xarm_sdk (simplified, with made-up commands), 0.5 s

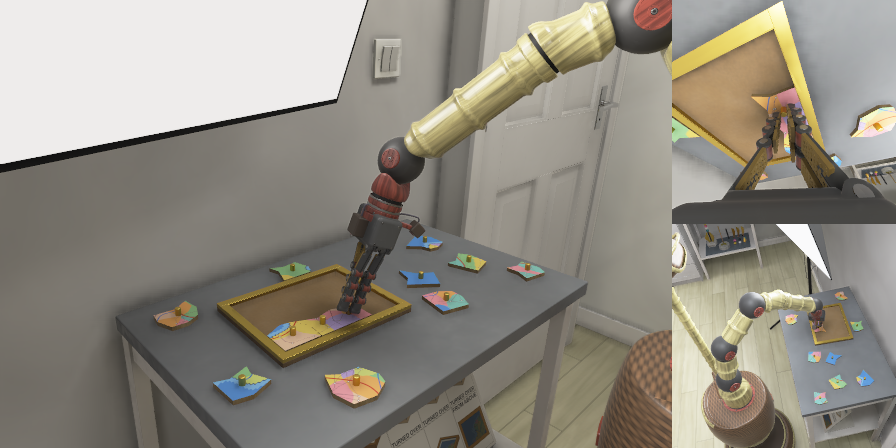R 644 193 46, 20 26 -94, -80 61 0, 10. Base. Camera 188 941 529, 51 -78 -35, -84 -55 1
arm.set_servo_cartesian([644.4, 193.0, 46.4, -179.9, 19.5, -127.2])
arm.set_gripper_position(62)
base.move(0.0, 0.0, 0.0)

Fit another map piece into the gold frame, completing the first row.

arm.set_servo_cartesian([644.4, 192.9, 45.6, -180.0, 19.5, -127.2])
arm.set_gripper_position(153)
base.move(-0.2, -0.1, 0.0)
